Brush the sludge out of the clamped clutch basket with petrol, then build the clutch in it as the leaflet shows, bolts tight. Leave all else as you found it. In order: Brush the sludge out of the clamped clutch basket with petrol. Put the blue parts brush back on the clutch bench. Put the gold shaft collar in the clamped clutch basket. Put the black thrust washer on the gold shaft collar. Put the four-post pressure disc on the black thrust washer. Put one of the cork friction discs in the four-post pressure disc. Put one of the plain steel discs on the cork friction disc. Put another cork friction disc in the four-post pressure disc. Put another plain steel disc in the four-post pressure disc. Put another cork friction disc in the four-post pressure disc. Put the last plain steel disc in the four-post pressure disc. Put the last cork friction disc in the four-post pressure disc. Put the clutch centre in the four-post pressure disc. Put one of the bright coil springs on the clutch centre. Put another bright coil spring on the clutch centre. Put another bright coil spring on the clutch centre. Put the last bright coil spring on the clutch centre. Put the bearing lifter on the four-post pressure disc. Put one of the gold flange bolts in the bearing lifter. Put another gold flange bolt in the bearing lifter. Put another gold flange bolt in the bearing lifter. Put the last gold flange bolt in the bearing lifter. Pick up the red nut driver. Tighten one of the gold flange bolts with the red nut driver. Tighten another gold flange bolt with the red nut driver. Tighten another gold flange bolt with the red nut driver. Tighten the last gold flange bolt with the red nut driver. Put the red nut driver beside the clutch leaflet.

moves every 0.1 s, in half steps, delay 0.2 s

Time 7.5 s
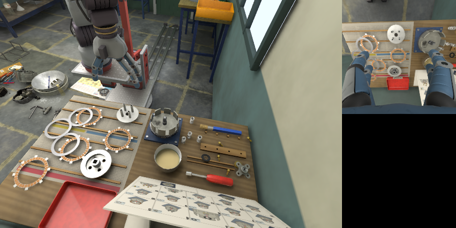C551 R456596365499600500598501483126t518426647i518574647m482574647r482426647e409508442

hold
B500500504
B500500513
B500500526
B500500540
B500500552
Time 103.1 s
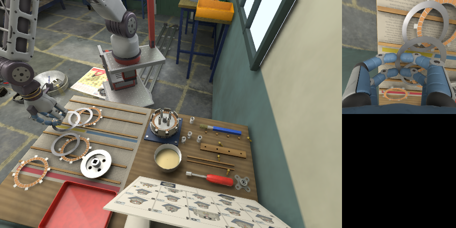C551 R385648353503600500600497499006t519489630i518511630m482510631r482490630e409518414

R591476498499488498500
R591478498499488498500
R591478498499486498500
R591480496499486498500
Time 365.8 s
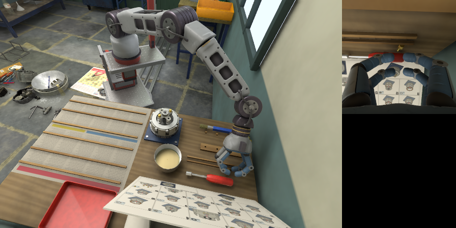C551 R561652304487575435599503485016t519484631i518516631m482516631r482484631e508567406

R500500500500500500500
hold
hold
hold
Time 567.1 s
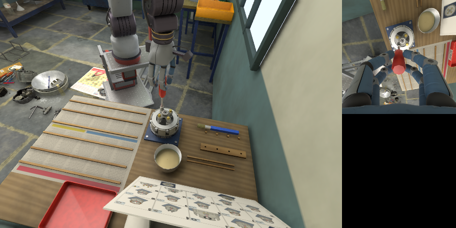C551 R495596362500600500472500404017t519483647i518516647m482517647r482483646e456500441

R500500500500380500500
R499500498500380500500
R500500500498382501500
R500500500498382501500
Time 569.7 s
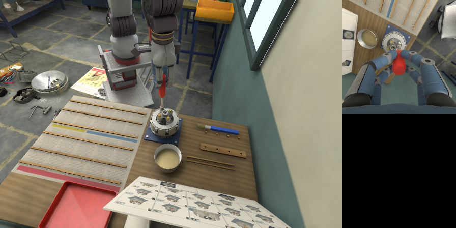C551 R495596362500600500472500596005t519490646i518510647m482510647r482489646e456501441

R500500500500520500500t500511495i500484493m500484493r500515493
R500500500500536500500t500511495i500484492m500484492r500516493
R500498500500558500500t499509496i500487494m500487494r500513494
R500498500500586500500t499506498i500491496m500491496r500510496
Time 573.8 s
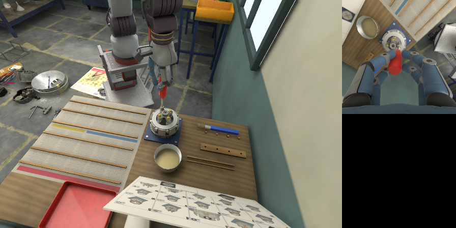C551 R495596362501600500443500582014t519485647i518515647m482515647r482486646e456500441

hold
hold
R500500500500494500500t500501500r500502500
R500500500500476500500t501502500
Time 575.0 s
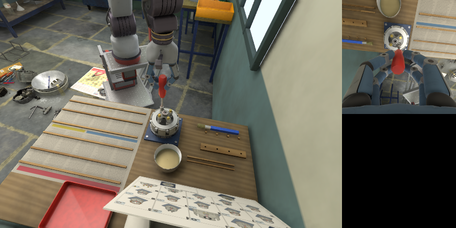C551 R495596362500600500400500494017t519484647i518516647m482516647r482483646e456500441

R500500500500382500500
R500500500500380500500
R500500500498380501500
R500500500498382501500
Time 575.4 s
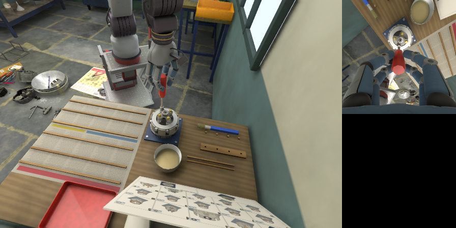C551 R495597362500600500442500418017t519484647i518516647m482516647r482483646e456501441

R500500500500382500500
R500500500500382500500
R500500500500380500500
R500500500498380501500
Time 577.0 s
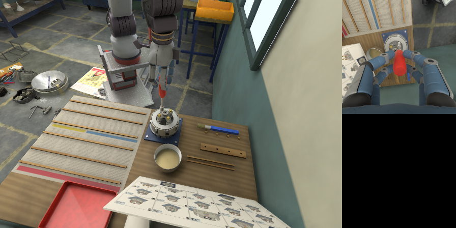C551 R495596362500600500524500597017t519484647i518516647m482516647r482483646e456500441

hold
Rt500501500i500499500m500499500
Rt500504500i500496500m500496500r500504500
Rt500505500i500495500m500495500
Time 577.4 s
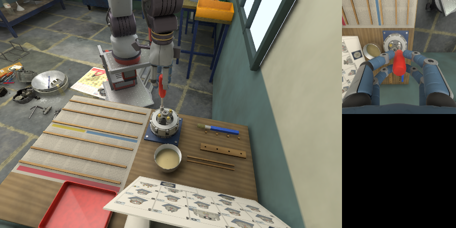C551 R495596362500600500515500599017t519484647i518516647m482516647r482483646e456500441

Rt500505500i500495500m500495500r500505500
Rt500502500i500498500m500498500r500503500
Rt500509496i500486494m500487494r500513495
Rt500501500i500498500m500498500r500501500
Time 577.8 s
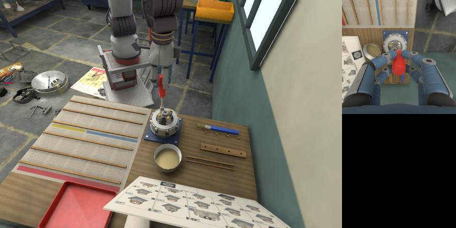C551 R495596362500600500515500599008t519488647i518512647m482512647r482487646e456500441

R500500500500506500500t500502499i500496499m500497499r500503499
R500500500500514500500t499506498i500491496m500492497r500509496
R500500500500528500500t499511495i500484492m500485493r500516493
R500500500500546500500t500509496i500487494m500487494r500513494
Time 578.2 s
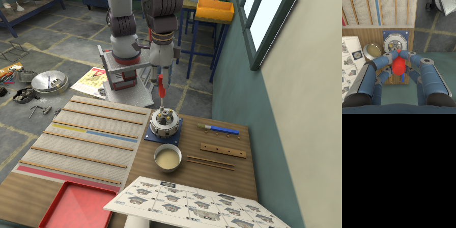C551 R495596362500600500517500599002t519491646i518509646m482508646r482490646e456500441

R500500500500572500500t500507497i500489495m500490495r500510495
R500500500502598499500t500504498i500493497m500493497r500507497
R500500500502612499500t499503499i500495498m500496498r500505498
R500500500500616500500t499502499i500496499m500497499r500504499
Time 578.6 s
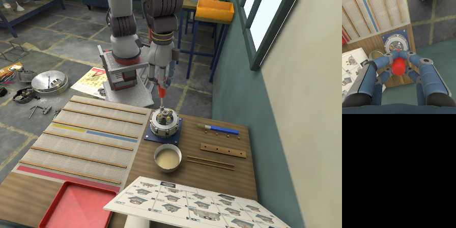C551 R495597362500600500550500587000t519494645i518506645m482506645r482493645e456500441

R500500500500616500500i500497499m500498499r500503499
R500500500502616499500t500501500i500498500m500498500r500502500
R500500500502618499500m500499500r500501500
R500500500502618499500t499500500i500499500
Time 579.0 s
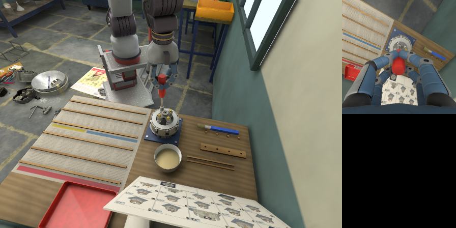C551 R495597362500600500595500530000t519493645i518507645m482507645r482493645e456500441

R500500500500616500500t499500500m500499500r500501500
R500500500500616500500i500500499m500501500
R500500500502616499500i500501500r500500501
R500500500502618499500t500499500
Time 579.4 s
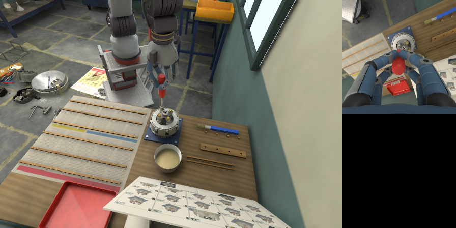C551 R495597362500600500578500438000t519492646i518507646m482507646r482492646e456500441

R500500500500618500500t499500500r500499500
R500502500500616500500t500499500
R500502500500616500500
R500500500502616499500
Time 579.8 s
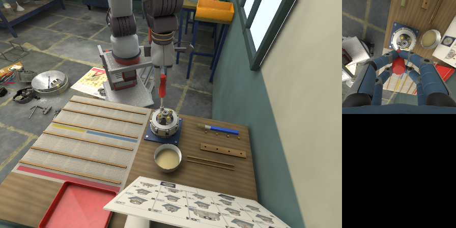C551 R495596362500600500502500400001t519491646i518508646m482508646r482492646e456500441

R500500500502616499500t499501500i500499500m500499500r500501500
R499502498500618500500t499502499i500497499m500497499r500503499
R500500500500618500500t499503499i500496499
R500500500500616500500t500502499i500498499r500502499
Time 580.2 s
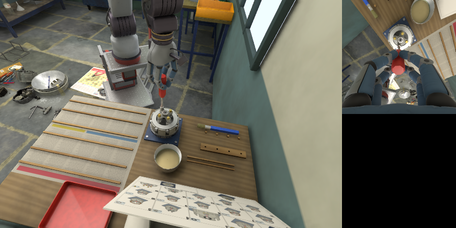C551 R495597362500600501433501426001t519491646i518508646m482508645r482492646e456501440

R500500500500616500500t500501500m500499500r500501500
R500500500502618499500i500499500
R500500500502618499500t500501500i500501500m500500501r500499500
R500500500500616500500
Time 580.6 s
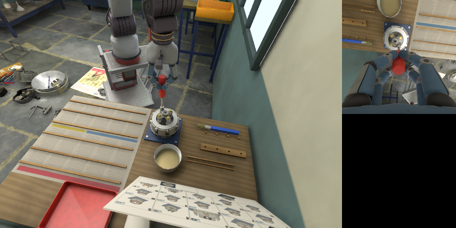C551 R495597362500600500400500504000t519491646i518507646m482508645r482493646e456500441

R500500500500582500500t500501500
R500500500500536500500r500497501
Rm500499499
hold
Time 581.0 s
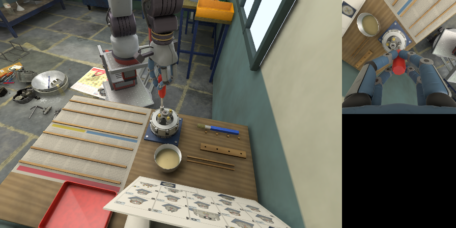C551 R495597362500600500436500577001t519491647i518507646m482509647r482493645e456500441

hold
Rt499499500i500503501m500501500r500497501
Rt499496500i500506501m500504500r500493501
Rt499493500i500509501m500507500r500490502
Rt500494499i500508500m500507500r500490501
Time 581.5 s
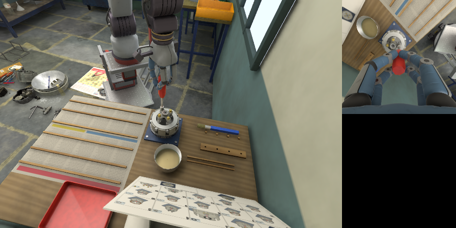C551 R495597362500600500442500582003t519490647i518508646m482510647r482493645e456500441

Rt500495499i500505500r500492501
Rr500496500
Rt500499500r500499500
hold
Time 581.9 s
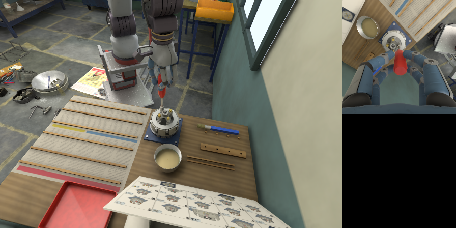C551 R495597362500600500442500582018t518483646i518517646m482516647r482483647e456500441

hold
hold
R500500500500486500500
R500500500500466500500
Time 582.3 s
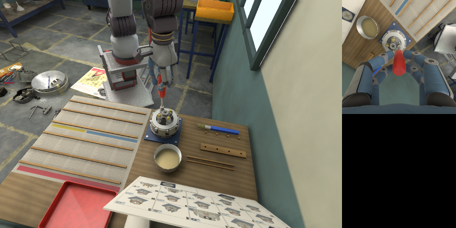C551 R495597362500600500442500582019t518482646i518517646m482517647r482482647e456500441

R500500500500436500500
R500500500500406500500
R500500500500390500500
R500500500498384501500
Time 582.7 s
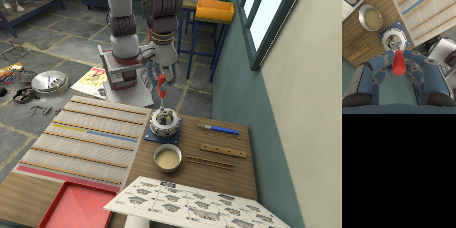C551 R495597362500600500417500557019t518482646i518517646m482517647r482482646e456501441

R500500500498384501500
R500498500500384500500
R500498500500384500500
R500500500498384499500
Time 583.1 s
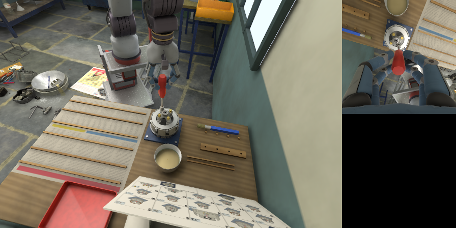C551 R495597362500600500403500475019t518482646i518517646m482517647r482482646e456501441

R500500500498384501500
R500500500500384500500
R500500500500384500500
R498500501500384500500
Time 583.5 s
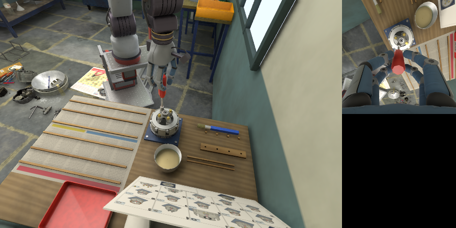C551 R495596362500600500447500415019t518482646i518517646m482517647r482482646e456500441

R500498500499384498500
R499498498501386496500
R499500498507392490500
R499502498518400482500
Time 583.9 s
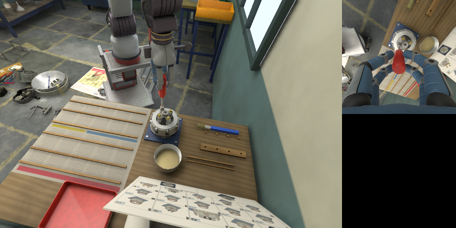C551 R495596362501600501541500409019t518482646i518517646m482517647r482482646e456500441

R499502496527402479500
R500502494535398484500
R501502496532414488500
R502502499517454495500
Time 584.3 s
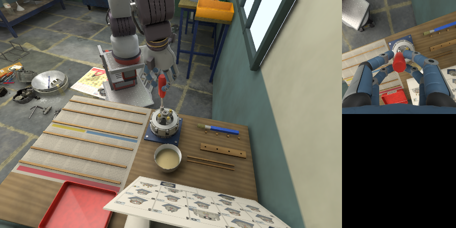C551 R495596362507598520593501462019t518482646i518517646m482517647r482482646e456503434

R501500502506486498500
R500500500
hold
Rt500502500i500498500m500497500r500503500
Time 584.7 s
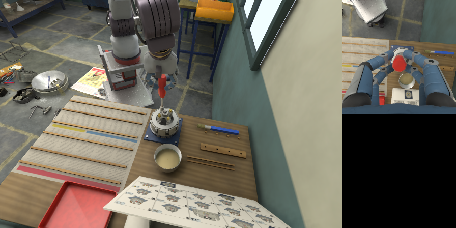C551 R495596362503594533600500492019t518482646i518517646m482517647r482482646e459509425

Rt500504500i500496500m500495500r500505500
hold
Rt500504500i500496500m500495500r500505500
Rt500504500i500496500m500495500r500505500
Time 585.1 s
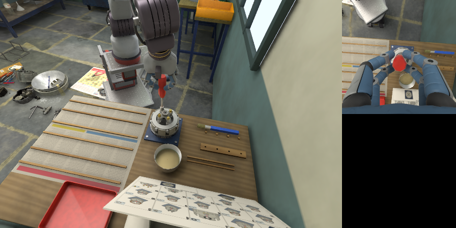C551 R495596362503594533600500492014t518485646i518515646m482514647r482485647e459509424

Rt500504500i500496500m500495500r500505500
Rt500499500i500499500m500499500r500501500
Rt500510495i500484493m500483492r500516492
Rt500522487i500468480m500467479r500532479
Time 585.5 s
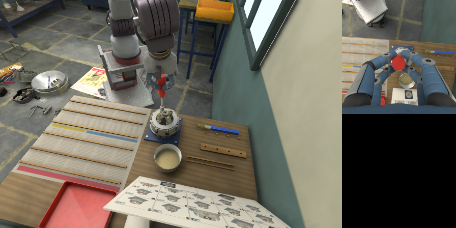C551 R495596362503594533600500492008t519488647i518512647m482511647r482489647e459509424

Rt500532479i500457467m500456465r500543466
Rt499529481i500460469m500457466
Rt499526483
Rr500543467
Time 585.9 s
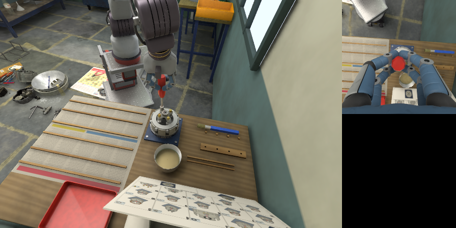C551 R495596362503595532600500492000t520492644i518508645m482510647r482489646e459509425

hold
hold
hold
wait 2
R499500504504506501500
